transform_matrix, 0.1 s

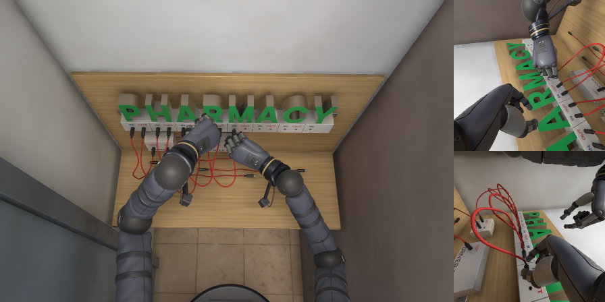R 639 5 298, 82 28 -50, 0 87 50, 6, tips 15 32 125, 16 63 125, 7 44 71, -10 40 64, -21 39 58. L 605 105 449, 75 34 -57, -34 93 10, 10, tips 15 -29 125, 15 -65 125, 6 -43 74, -10 -40 66, -22 -39 60. Base. Camera 190 21 1287, 39 1 -92, 2 -100 0
right matrix: -0.575 0.002 0.818 0.639 0.408 0.868 0.284 0.005 -0.709 0.497 -0.500 0.298; gripper: 0.006; thumb: 0.015 0.032 0.125; index: 0.016 0.063 0.125; middle: 0.007 0.044 0.071; ring: -0.010 0.040 0.064; little: -0.021 0.039 0.058
left matrix: -0.568 -0.345 0.747 0.605 -0.126 0.934 0.335 0.105 -0.813 0.097 -0.574 0.449; gripper: 0.010; thumb: 0.015 -0.029 0.125; index: 0.015 -0.065 0.125; middle: 0.006 -0.043 0.074; ring: -0.010 -0.040 0.066; little: -0.022 -0.039 0.060
base: 0.000 0.000 0.000

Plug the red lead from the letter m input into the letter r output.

right matrix: -0.575 0.002 0.818 0.638 0.408 0.868 0.285 0.006 -0.709 0.497 -0.500 0.299; gripper: 0.000; thumb: 0.015 0.037 0.124; index: 0.016 0.059 0.125; middle: 0.006 0.043 0.074; ring: -0.010 0.040 0.066; little: -0.021 0.039 0.060
left thumb: 0.015 -0.030 0.125; index: 0.016 -0.065 0.126; ring: -0.010 -0.039 0.065; little: -0.021 -0.039 0.059
